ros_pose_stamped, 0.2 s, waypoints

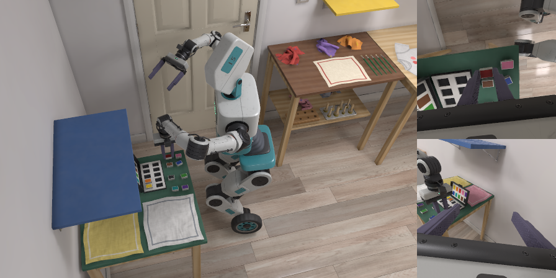R 434 -134 1081, 63 68 -38, 73 -68 0, 128. L 400 170 841, 0 0 -100, -98 -21 0, 31. Base. Camera 263 1407 2419, -4 -65 -76, -100 5 1
right_pose: {position: {x: 0.4341, y: -0.1342, z: 1.0813}, orientation: {x: -0.761, y: -0.331, z: -0.512, w: 0.222}}
right_gripper: {position: 0.1280}
left_pose: {position: {x: 0.4005, y: 0.1698, z: 0.8413}, orientation: {x: -0.776, y: 0.630, z: 0.000, w: 0.002}}
left_gripper: {position: 0.0313}
base: {forward: 0.0000, left: 0.0000, turn_left: 0.000}

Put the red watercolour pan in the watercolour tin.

right_pose: {position: {x: 0.4341, y: -0.1341, z: 1.0813}, orientation: {x: -0.761, y: -0.331, z: -0.512, w: 0.222}}
left_pose: {position: {x: 0.4240, y: 0.1932, z: 0.8463}, orientation: {x: -0.776, y: 0.631, z: -0.001, w: 0.002}}
left_gripper: {position: 0.0284}
